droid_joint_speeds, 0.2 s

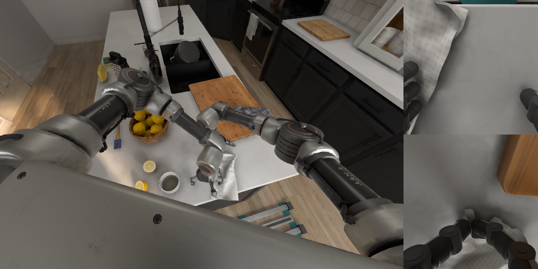R joints 64 -6 -97 51 -110 90 -75, 483 31 21, -13 -30 -95, 73 -67 11, 0, tips 0 -8 146, 23 95 136, 0 7 149, -23 95 135. L joints 76 13 -121 105 -114 63 -142, 326 53 19, -1 2 -100, -44 90 3, 106, tips 0 63 145, 23 -61 146, 0 -61 147, -23 -61 147. Torso joints 919. Base. Head 15 56. Camera 118 18 723, 54 14 -83, 26 -97 0

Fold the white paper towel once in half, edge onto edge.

[-0.01, 0.09, 0.10, 0.02, 0.06, -0.01, 0.37, 1.00, 0.000, 0.000, 0.000, 0.000, -0.005, 0.004, 0.000, 0.000, 0.000, 0.000, 0.014, -0.008, 0.00, 0.00, 0.00, 0.00, 0.00, 0.00, 0.00, 0.17, 0.000, 0.000, 0.000, 0.000, 0.000, 0.006, 0.000, 0.000, 0.000, 0.000, 0.000, 0.000, 0.000, 0.000, 0.000, 0.00, 0.00, 0.00]
